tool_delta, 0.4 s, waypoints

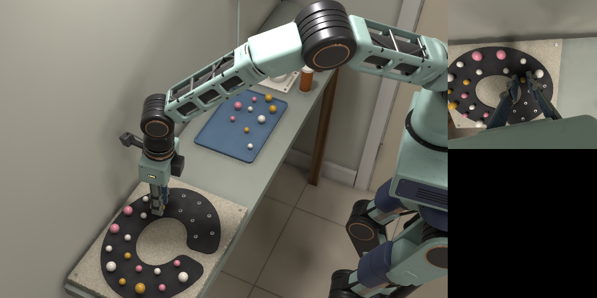R -146 1061 804, -7 100 2, 25 0 97, 22. Base. Camera 1108, 0 74 67, 100 0 0

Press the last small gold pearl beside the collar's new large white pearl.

R489531463499501503500 B500500500
